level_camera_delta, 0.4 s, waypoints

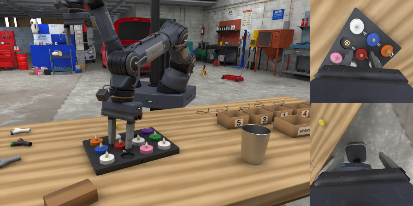R -329 17 1009, 0 100 0, -90 0 43, 110. L -100 286 586, -7 99 -12, -86 0 51, 50. Camera 318, 0 28 96, 100 0 0

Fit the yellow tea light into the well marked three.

R500500500500500500500 L497473511500500501500
